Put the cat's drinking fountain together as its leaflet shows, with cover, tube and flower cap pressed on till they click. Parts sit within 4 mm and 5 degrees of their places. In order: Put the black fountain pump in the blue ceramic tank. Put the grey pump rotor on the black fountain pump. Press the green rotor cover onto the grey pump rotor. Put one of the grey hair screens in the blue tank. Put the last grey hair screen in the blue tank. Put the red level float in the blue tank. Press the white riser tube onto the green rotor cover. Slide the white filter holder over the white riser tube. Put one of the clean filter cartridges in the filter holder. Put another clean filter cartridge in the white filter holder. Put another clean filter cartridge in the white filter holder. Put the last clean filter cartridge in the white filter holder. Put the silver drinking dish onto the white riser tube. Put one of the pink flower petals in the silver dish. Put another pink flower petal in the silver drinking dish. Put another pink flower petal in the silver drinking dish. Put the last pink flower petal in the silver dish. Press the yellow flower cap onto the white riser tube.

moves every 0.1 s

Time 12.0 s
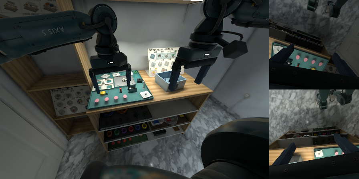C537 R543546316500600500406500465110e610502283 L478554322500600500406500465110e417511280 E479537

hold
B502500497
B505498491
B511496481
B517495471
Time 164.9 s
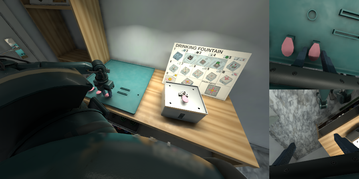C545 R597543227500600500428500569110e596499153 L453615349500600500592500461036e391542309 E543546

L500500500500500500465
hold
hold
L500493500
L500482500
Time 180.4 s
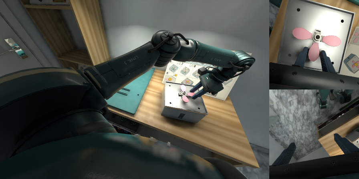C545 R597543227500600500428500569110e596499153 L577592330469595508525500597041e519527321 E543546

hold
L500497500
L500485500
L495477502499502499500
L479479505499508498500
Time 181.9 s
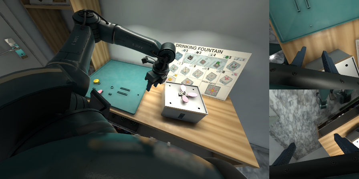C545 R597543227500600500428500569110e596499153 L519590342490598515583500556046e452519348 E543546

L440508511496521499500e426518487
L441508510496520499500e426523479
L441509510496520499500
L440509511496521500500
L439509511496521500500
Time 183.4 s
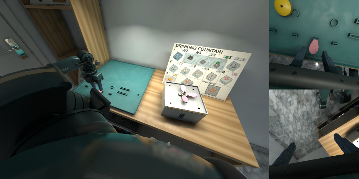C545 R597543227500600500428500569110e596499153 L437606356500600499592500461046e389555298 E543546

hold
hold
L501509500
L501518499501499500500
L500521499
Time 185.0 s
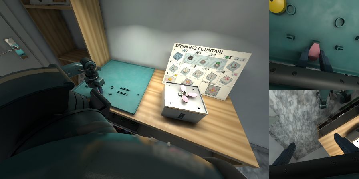C545 R597543227500600500428500569110e596499153 L437615356500600500593500462029e388555298 E543546

L503475500500501500500e500500501
L517469498500506500500e503496511
L534470495500511500500e507493522
L545477492499515500500e511488531
L551484491499517500500e515483537
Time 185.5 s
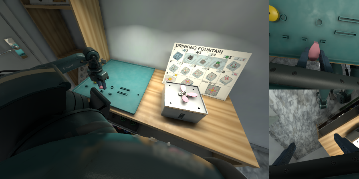C545 R597543227500600500428500569110e596499153 L449601354500600500586500449029e391552306 E543546

L553488491499518500500e520479541
L553488491500519500500e525476542
L554488491500519500500
L553488490499518500500
L553488491499518499500
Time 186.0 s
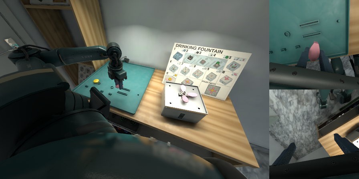C545 R597543227500600500428500569110e596499153 L477594349498600500564501423029e406539328 E543546

L553488491499518499500
L554488491500518500500
L554488491500518500500e551469526
L553487491500518499500
L553487492500518499500
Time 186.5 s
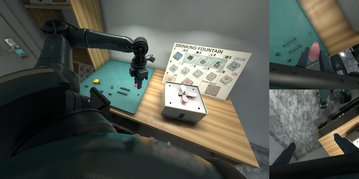C545 R597543227500600500428500569110e596499153 L506588344498600500535501406029e432523344 E543546

L553488491499518500500
L553488491499518500500
L554487491500518500500
L553488491500518500500
L553488492500518500500e551491496
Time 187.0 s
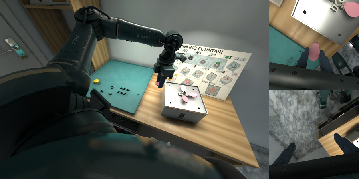C545 R597543227500600500428500569110e596499153 L534581339497600500502500400029e462516347 E543546

L552490492500518499500e551493492
L549499492500517499500
L542511493501514500500
L525521497501508500500
L509524499500503499500
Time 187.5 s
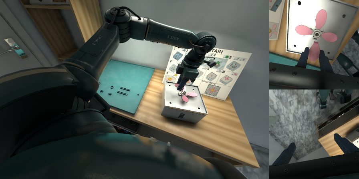C545 R597543227500600500428500569110e596499153 L557583335496600501476500403029e485517343 E543546

L500516501
L498506501
hold
hold
hold
L500502501500501501500
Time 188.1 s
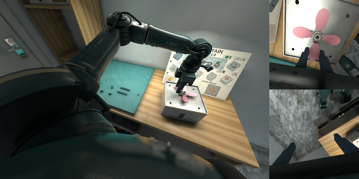C545 R597543227500600500428500569110e596499153 L557587335497600501476500403029e485519344 E543546

L500504501
L500506500
L499505500
L499505500
L500505500
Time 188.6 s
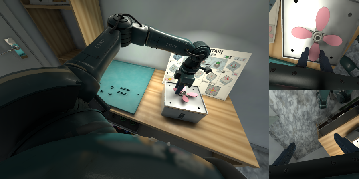C545 R597543227500600500428500569110e596499153 L557590335497600501475500403029e485520344 E543546

L500505500
L500505500
L500506500
L500505500
L500503500
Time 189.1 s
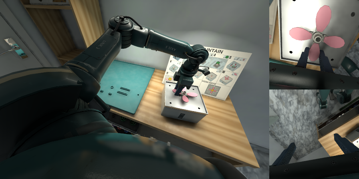C545 R597543227500600500428500569110e596499153 L557593335496600501475500403029e485521344 E543546

hold
hold
L500501500500501500529
hold
hold
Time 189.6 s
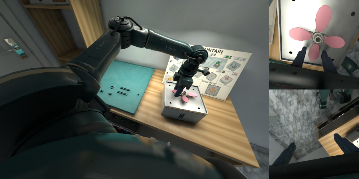C545 R597543227500600500428500569110e596499153 L557593335497600501474500403048e485522344 E543546

hold
hold
hold
L500493500
L500479500
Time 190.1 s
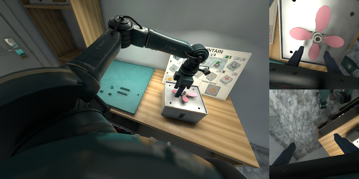C545 R597543227500600500428500569110e596499153 L557591335497600501474500403058e485521344 E543546

L490474504500499500500
L471481512500498500500
L455492518500497500500e455493509
L449501520500497500500
L449506519500497500500
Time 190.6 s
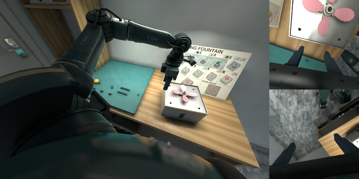C545 R597543227500600500428500569110e596499153 L538585343497600501478500402058e468517347 E543546

L448508519
L448508520500497500500
L448508520500497500500
L448508520500497500500e451511492
L448508520500497501500e453512489
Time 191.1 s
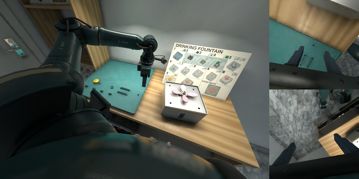C545 R597543227500600500428500569110e596499153 L510589353498600501483501401058e439523346 E543546

L448508520500497501500e455514486
L448508520499497500500e456518483
L449508520500497500500e457519480
L449508520500497500500e461518478
L449508520500497500500
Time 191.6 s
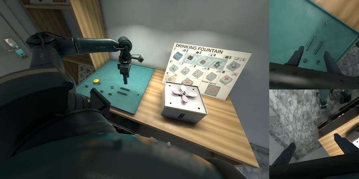C545 R597543227500600500428500569110e596499153 L483593364499600500488500401058e416532336 E543546

L448508520500497500500
L448508520
L448508520500497500500
L449508521500497500500
L448508520500497500500
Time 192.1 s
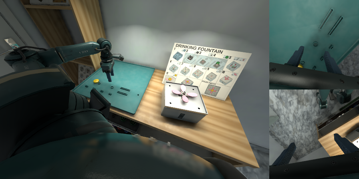C545 R597543227500600500428500569110e596499153 L455598375499600500493500400058e402541324 E543546

L448507520501497501500e487514482
L448508520501497501500
L450509521500497500500
L449511520500497500500
L458513517
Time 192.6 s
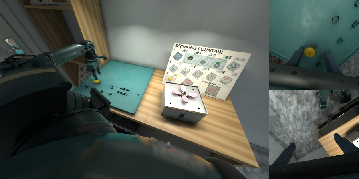C545 R597543227500600500428500569110e596499153 L428603386500600500499500400058e397546317 E543546

L471518511501499500500
L485516507
L494508503500499501500
hold
hold
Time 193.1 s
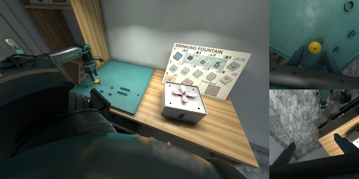C545 R597543227500600500428500569110e596499153 L422608388499600500500500400058e397545317 E543546

L501508499500500499500
L501517498e500505499
L500520498e500505499
L500518500e501501501
L500511500e501498501
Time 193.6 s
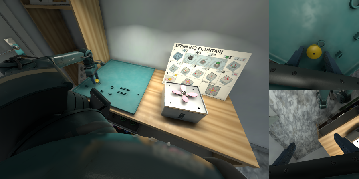C545 R597543227500600500428500569110e596499153 L422616388500600500500500400058e397546318 E543546

hold
L500500500
hold
L500500500500499500460
L500500500500499500460
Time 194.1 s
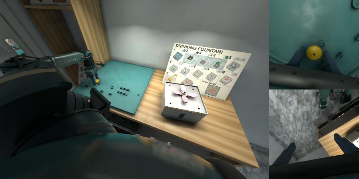C545 R597543227500600500428500569110e596499153 L422616388500600500501500400050e397546318 E543546

L500500500500500500460
L500500500500501500460
L500500500500500500490
L500500500500500500490
L500498500500500500490
L501487500
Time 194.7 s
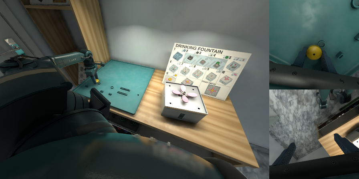C545 R597543227500600500428500569110e596499153 L422616388500600500500500400041e397546318 E543546

L505475498
L521472492
L538477486
L549483482500500500500
L551487481e505499507
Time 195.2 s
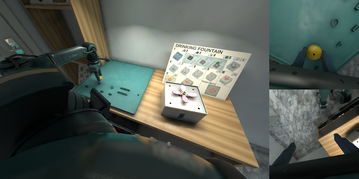C545 R597543227500600500428500569110e596499153 L436604383500600501500501400041e397545318 E543546

L552489481
L552490481
L552490480
L552489480
L552489481
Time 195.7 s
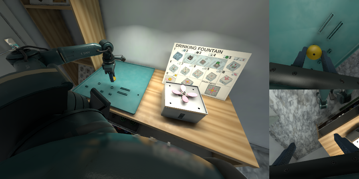C545 R597543227500600500428500569110e596499153 L463598372500600501501501400041e403540326 E543546

L552490481
L552490480
L552489480
L552489480e537478523
L552490481
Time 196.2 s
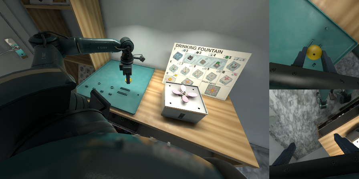C545 R597543227500600500428500569110e596499153 L491593361500600500500500400041e420531339 E543546

L551489482500500500500
L551490481
L551490481
L552489481e549483510
L552489481e551483506
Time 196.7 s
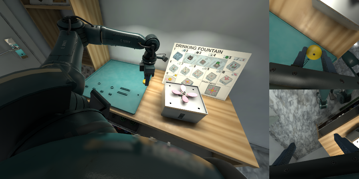C545 R597543227500600500428500569110e596499153 L519587351499600500501500400041e444521347 E543546

L552489481e551487503
L552490481e551488499
L552490481e551490496
L551489481
L551490480
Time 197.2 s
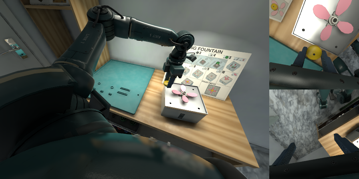C545 R597543227500600500428500569110e596499153 L546582340499600500501500400041e472515346 E543546

L552493480
L549498482
L534509488
L518517494
L506514498
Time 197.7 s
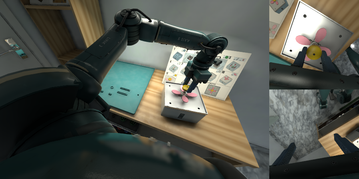C545 R597543227500600500428500569110e596499153 L567584332499600500500500400041e493518340 E543546

L501505500
hold
hold
hold
L499502500
L499504500
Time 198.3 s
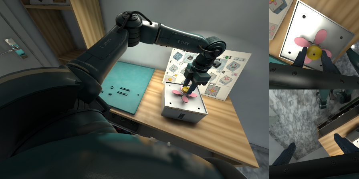C545 R597543227500600500428500569110e596499153 L567585332500600500500500400041e493518340 E543546

L499505501
L500505501
L500505500
L500505500
L500505500
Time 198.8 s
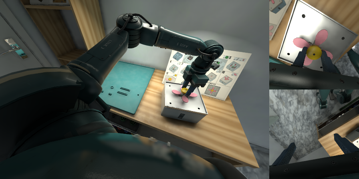C545 R597543227500600500428500569110e596499153 L567588333500600500500500400041e493520340 E543546

L500505500
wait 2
L500503500
L500505500
L499507500
L499509500
hold
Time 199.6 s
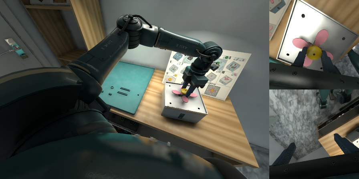C545 R597543227500600500428500569110e596499153 L567589333500600500500500400041e493520341 E543546

L500506500
L500504500
L500502500
L500501500
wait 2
L500501500500500500520
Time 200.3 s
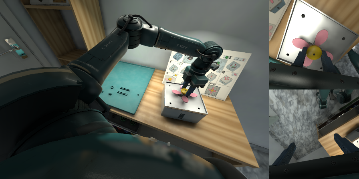C545 R597543227500600500428500569110e596499153 L567589332500600500500500400041e493520341 E543546

hold
hold
hold
hold
hold
L500493500
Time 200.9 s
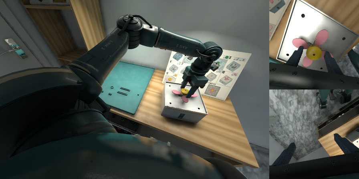C545 R597543227500600500428500569110e596499153 L567589332500600500500500400061e493520341 E543546

L500482500
L498469499
L494459497e491478497
L487456493e486475497
L479459488e480476499
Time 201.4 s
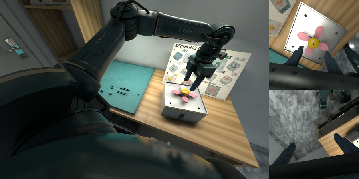C545 R597543227500600500428500569110e596499153 L564572331500600500500500400061e489511339 E543546

L477467487
L481476490
L488486493
L495494497
hold
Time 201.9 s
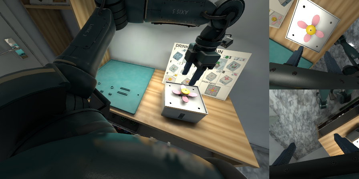C545 R597543227500600500428500569110e596499153 L556561326500600500500500400061e482505340 E543546

hold
hold
hold
hold
hold
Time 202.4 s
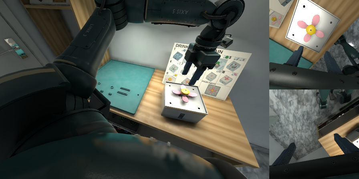C545 R597543227500600500428500569110e596499153 L556561326500600500500500400061e482505340 E543546

hold
hold
hold
hold
hold
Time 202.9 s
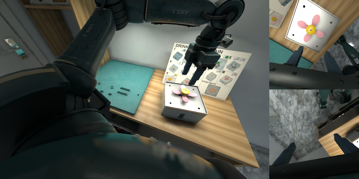C545 R597543227500600500428500569110e596499153 L556561326500600500500500400061e482505340 E543546

done
